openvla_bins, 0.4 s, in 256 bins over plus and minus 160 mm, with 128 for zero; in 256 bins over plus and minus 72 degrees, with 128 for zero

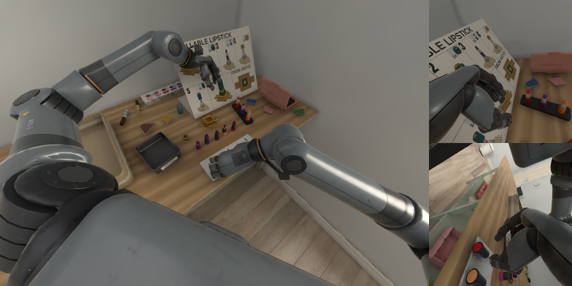R 15 82 474, -39 20 90, -85 30 -43, 14, tips 16 25 123, 25 68 125, 6 44 75, -13 40 67. L -2 -249 596, 42 62 66, -36 78 -51, 33, tips 17 -22 123, 26 -72 124, 6 -71 124, -13 -40 67. Base. Head 22 54. Camera 491, 0 -59 -81

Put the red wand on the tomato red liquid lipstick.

128 130 130 128 127 128 37 128 128 128 128 128 128 128 128 128 128 128 128 128 128 128 128 128 128 88 128 128 128 128 128 128 128 128 128 128 128 128 128 128 128 128 128
